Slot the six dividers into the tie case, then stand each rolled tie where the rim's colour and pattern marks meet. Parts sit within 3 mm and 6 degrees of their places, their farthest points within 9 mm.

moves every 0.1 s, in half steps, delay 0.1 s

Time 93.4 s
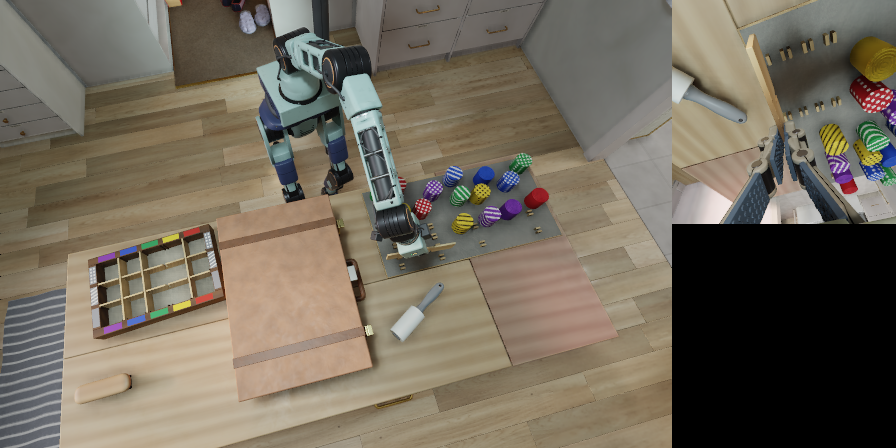C568 R560736330542591507483501599004e505645405

R415436495500514500500e465452527
R413440496502514501500
R408446495502516501500
R404458493500518500500
R399470490500520500500
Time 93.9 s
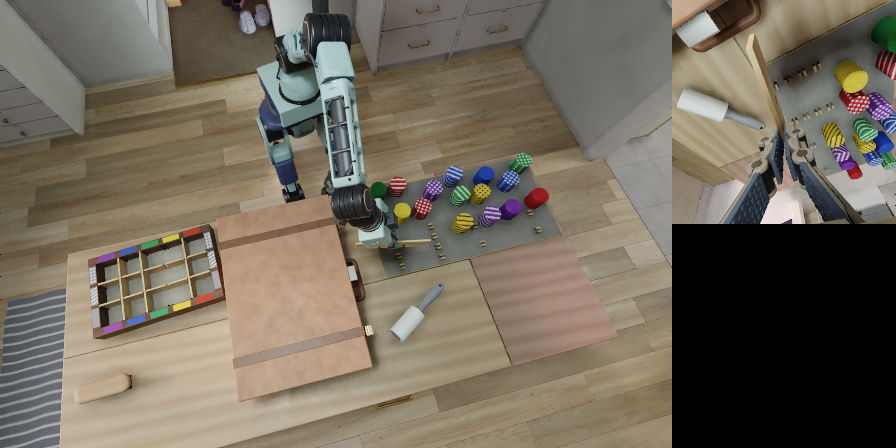C568 R536718329542591501497500600004e494631412

R397482491500520500500
R393492490500520502500
R391496490502522501500
R395498491502524500500e472490504
R393500490500526500500
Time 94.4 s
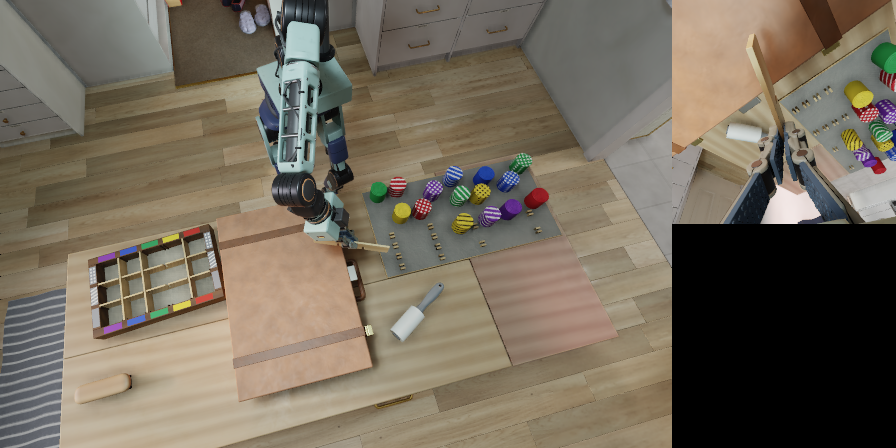C568 R507714327542591493517500599004e483625416

R393500492500526502500
R391502490500526502500
R395502489500526500500
R393500490500528500500
R393500490500528502500
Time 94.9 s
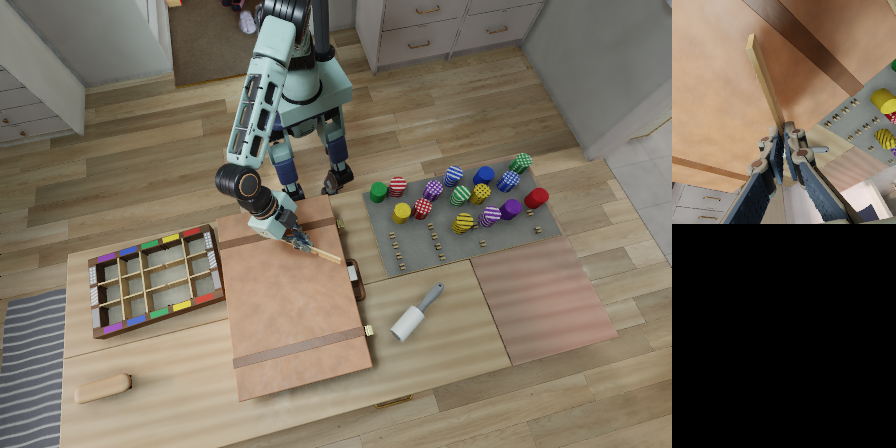C568 R477714325539590483541500591004e474623417

R391502490500528502500
R393502490500528500500e475508489
R393500490498528500500e475510487
R395500491499526502500e470512486
R393500490500526502500e465516483
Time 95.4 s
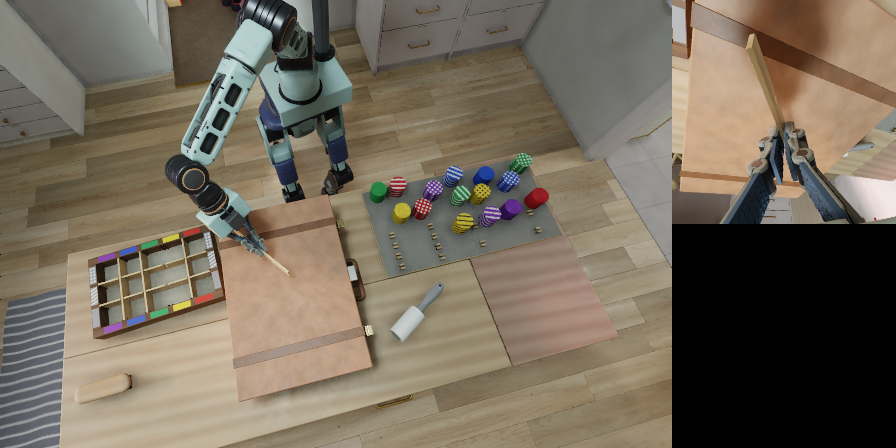C568 R447714323533590473563500577004e466625414

R393502490500526500500e463520480
R391506490500524500500
R393512492498522500500
R397522491498522500500
R400534492499520502500
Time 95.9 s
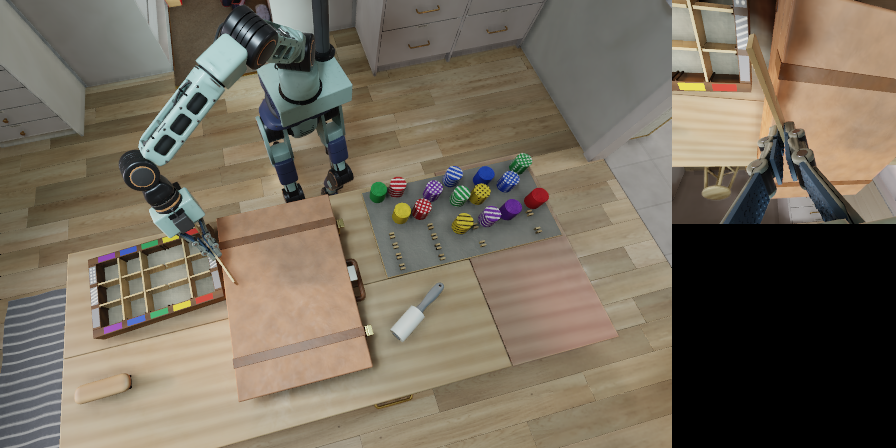C568 R417715321526591467579500561004e454631409

R402544494500518502500
R406550493500518500500
R408558495498518500500
R413562496499516502500e454556480
R417562495499514502500e452562480
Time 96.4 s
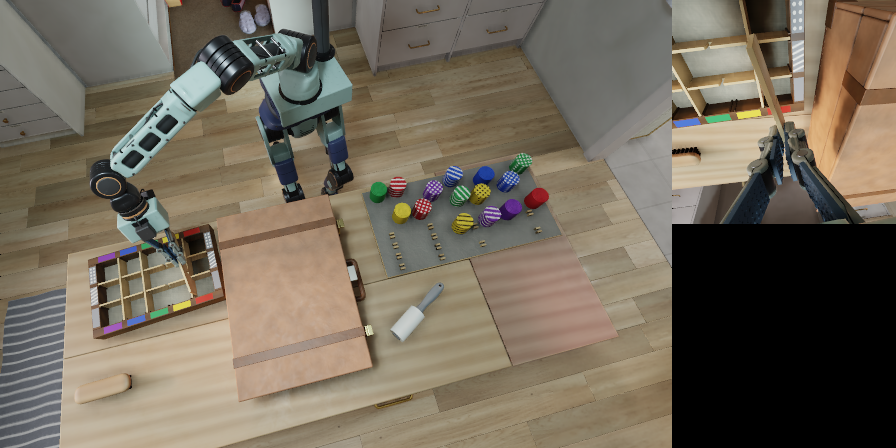C568 R390728319520591463589499546004e439644403

R419566494498514500500
R423568497498514500500
R438564498498512500500
R460554497500508502500
R481538498500504502500
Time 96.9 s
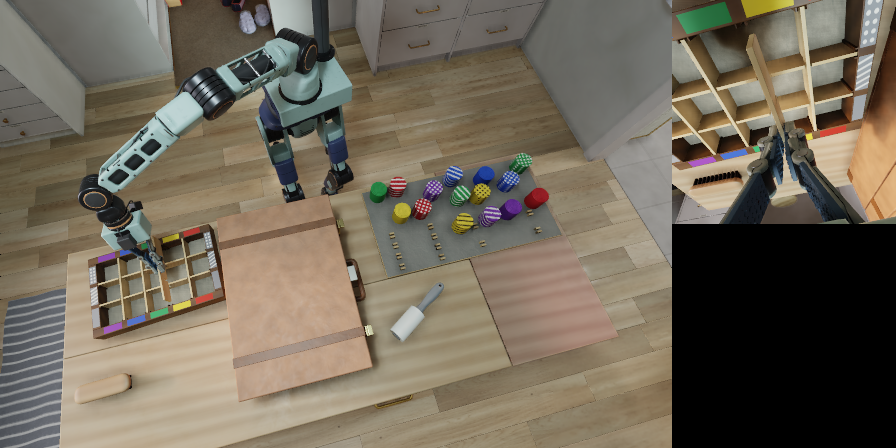C568 R369746319515591460594500534004e425662400

R494518499
hold
hold
hold
R500504500
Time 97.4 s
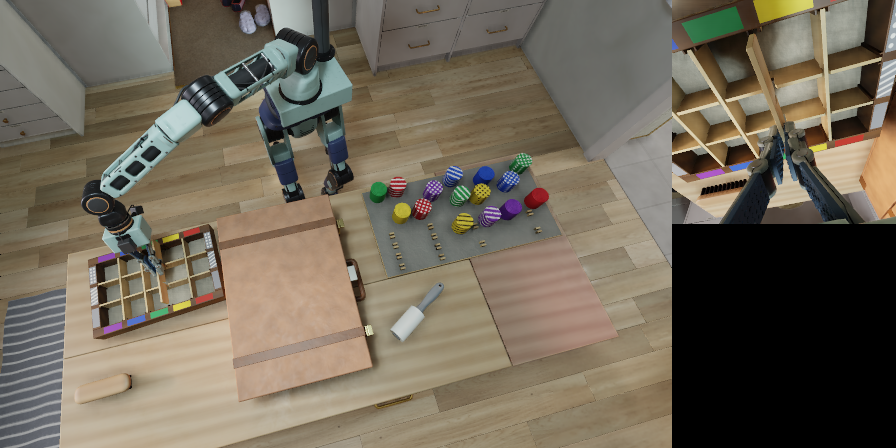C568 R366751319513591460595500533004e423666400

R500510500498500499500
R500514500
R500518500
R500524500
R500530500
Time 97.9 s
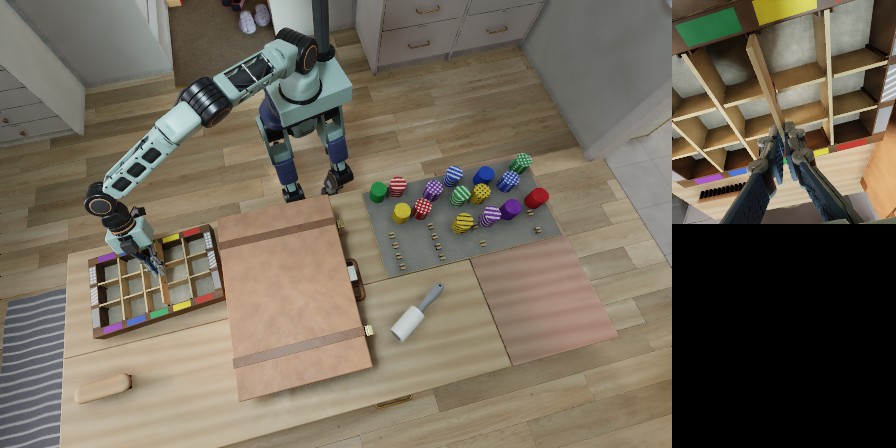C568 R366755319514590459595500533004e422667400

R500536500
R500544500
R500546500
R500538502
R500524500
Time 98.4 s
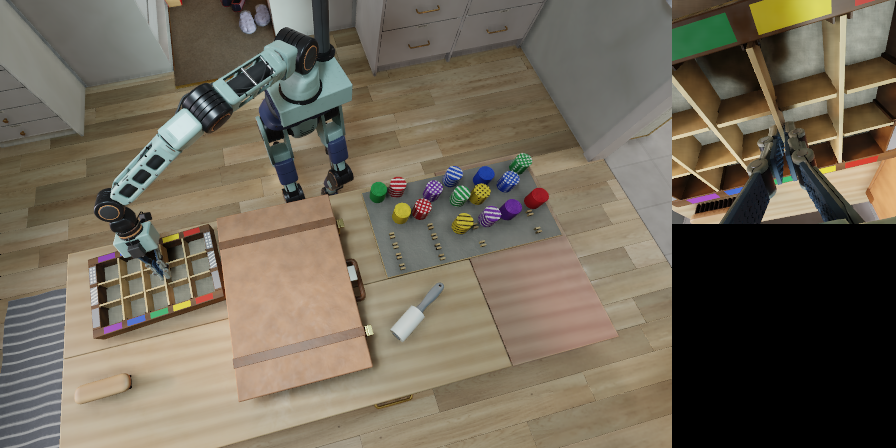C568 R366764318514590459595500532004e421671399

hold
hold
R500502498500500500500
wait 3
R500500500
hold
hold
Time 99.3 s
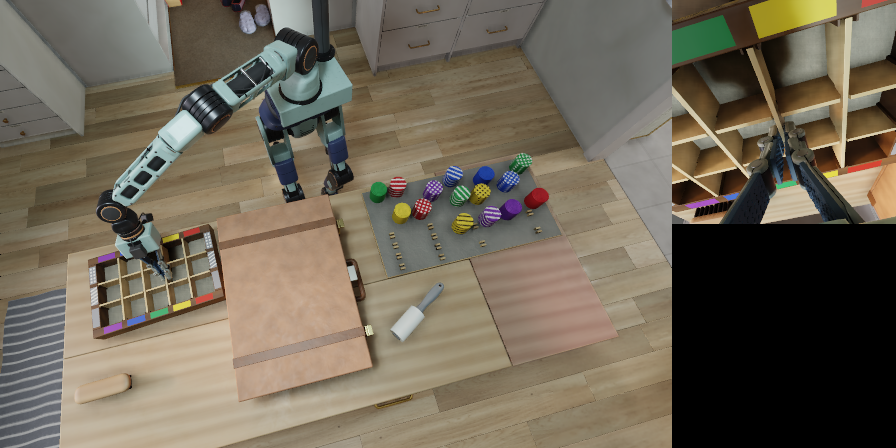C568 R366765318514590459595500532004e421672399

hold
R500500500500500500513
hold
hold
hold
hold
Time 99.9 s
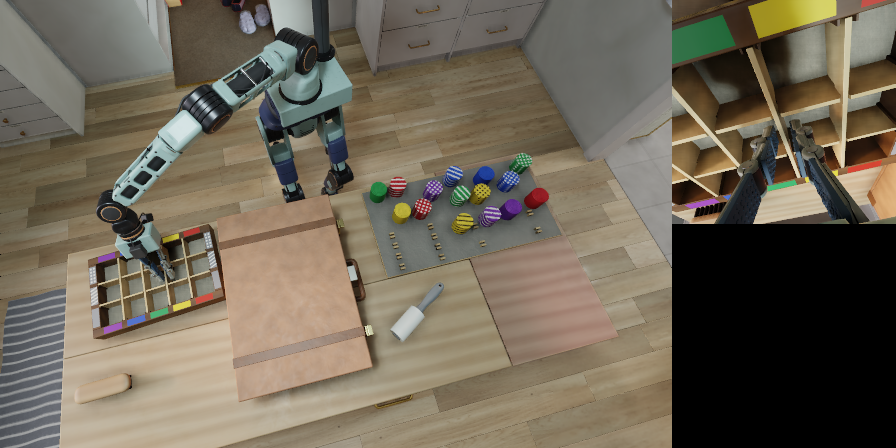C568 R366765318514590459595500532019e421672399

R500490500
R500474500502500500500
R509450502
R523426503500498500540
R543416507502498501540
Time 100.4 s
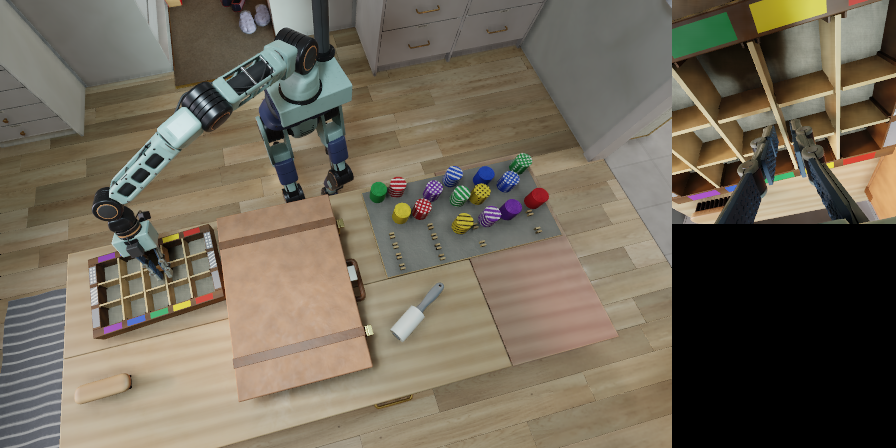C568 R367759319514590459595500532019e422668400

R560416511502498501540
R571420514502498500540
R577424515504496499539
R582430516e570432517
R586436515504496501500
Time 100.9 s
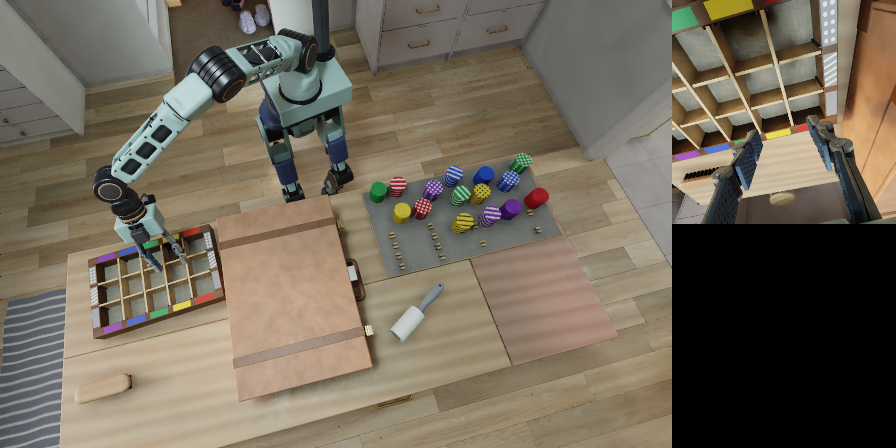C568 R383737321514591460594500534067e437646403

R590444516504496501500
R592452518504496499500
R599462520504496499500
R601470520504496501500
R605480521504494501500
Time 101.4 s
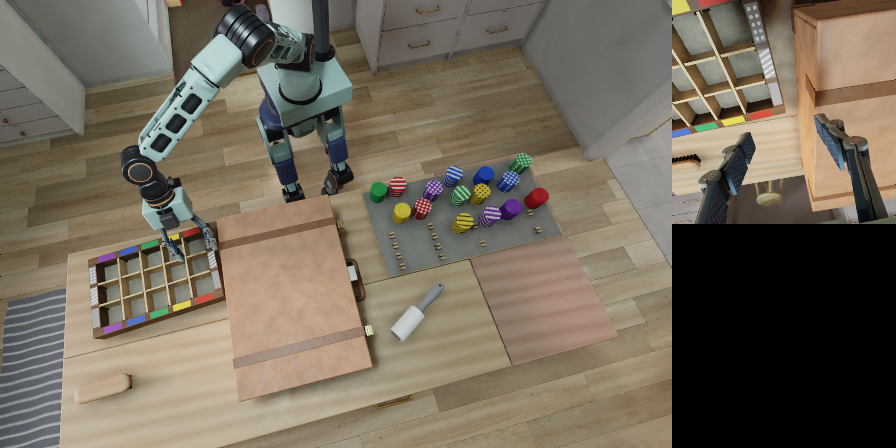C568 R408722326514592463593500537078e456629411

R607490520504494501500
R605496521504494501500e555472534
R605500521504494501500
R605504521504496501500
R605506521506496501500
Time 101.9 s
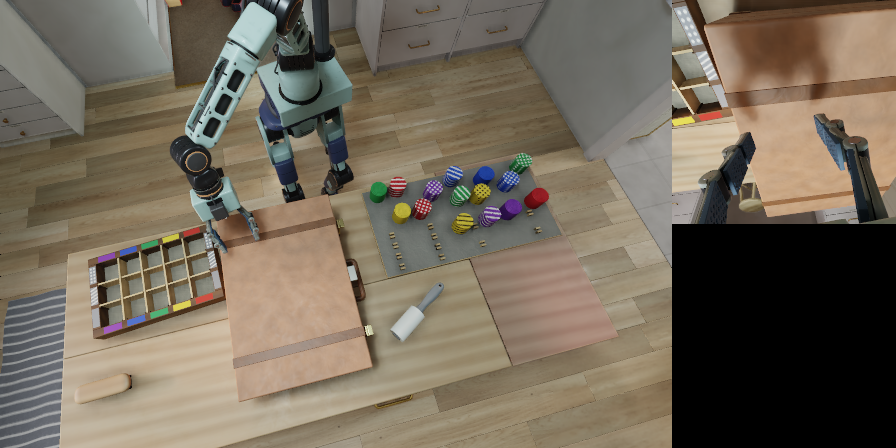C568 R437719331514593466591501542078e471619422

R606506523506494501500
R605504521504494501500
R604504523504494501500
R606502523504494501500
R603500521504494501500e536496524
